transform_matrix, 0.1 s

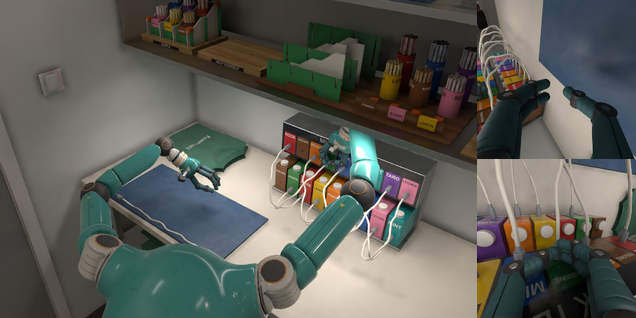R 670 -343 212, 23 31 -92, 40 84 38, 0, tips 0 -5 141, 12 9 145, -12 11 146. L 595 66 95, -5 -77 -64, 15 63 -77, 19, tips 0 19 146, 12 -18 146, -12 -18 146. Base. Camera -630 -281 1060, 82 17 -55, 20 -98 0
right matrix: -0.888 0.397 0.232 0.670 0.454 0.837 0.306 -0.343 -0.072 0.377 -0.923 0.212; gripper: 0.000; thumb: 0.000 -0.005 0.141; index: 0.012 0.009 0.145; middle: -0.012 0.011 0.146
left matrix: -0.988 0.147 -0.049 0.595 0.132 0.626 -0.768 0.066 -0.082 -0.766 -0.638 0.095; gripper: 0.019; thumb: 0.000 0.019 0.146; index: 0.012 -0.018 0.146; middle: -0.012 -0.018 0.146
base: 0.000 0.000 0.000

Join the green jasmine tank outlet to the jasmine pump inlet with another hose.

right matrix: -0.888 0.397 0.234 0.669 0.454 0.837 0.305 -0.339 -0.074 0.377 -0.923 0.208; thumb: 0.000 0.026 0.117; index: 0.012 -0.020 0.127; middle: -0.012 -0.022 0.126
left matrix: -0.988 0.145 -0.051 0.598 0.132 0.627 -0.768 0.065 -0.079 -0.765 -0.639 0.094; gripper: 0.020; index: 0.012 -0.018 0.147; middle: -0.012 -0.018 0.147
